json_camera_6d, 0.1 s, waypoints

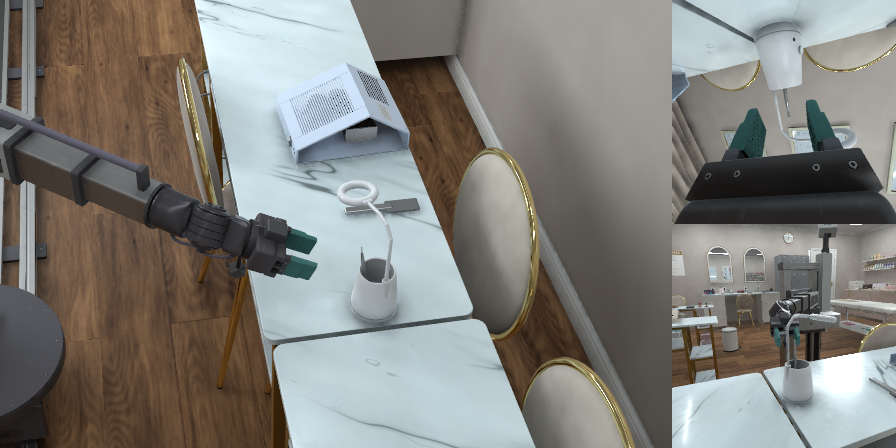R -51 58 1810, 90 29 31, -2 -70 72, 52. Camera 1429, 5 -72 -69
{"arm": {"position": [-0.051, 0.058, 1.810], "rotation": [-0.425, 0.657, 0.623, -0.022, -0.695, 0.719], "gripper": 0.052}}

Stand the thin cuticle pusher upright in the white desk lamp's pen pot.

{"arm": {"position": [-0.093, 0.058, 1.807], "rotation": [-0.416, 0.660, 0.626, -0.022, -0.696, 0.718], "gripper": 0.094}}
